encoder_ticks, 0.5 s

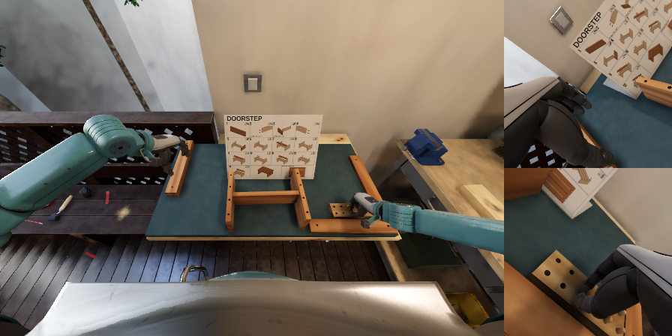R joints 46 71 -97 96 4 -25 88, 381 -409 61, 0 -1 -100, 100 1 0, 0, tips 15 36 124, 16 56 126, 6 44 67. L joints 40 56 -43 117 48 -70 31, 458 246 276, 0 0 -100, -95 31 0, 72, tips 15 -3 124, 21 -90 126, 4 -90 125. Torso joints 529. Base. Head 0 52. Camera 93 0 705, 62 0 -78, 0 -100 0
2574,2854,947,3141,2095,1762,3049,0,15,36,124,16,56,126,6,44,67,2499,2680,1556,3382,2598,1252,2401,72,15,-3,124,21,-90,126,4,-90,125,529,0,0,2048,2047,2634

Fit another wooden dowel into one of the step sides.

2603,2881,938,3180,2137,1749,3011,0,16,41,123,17,51,124,6,44,67,2499,2680,1556,3382,2598,1252,2401,72,15,-3,125,21,-90,126,4,-90,126,529,0,0,2048,2048,2633
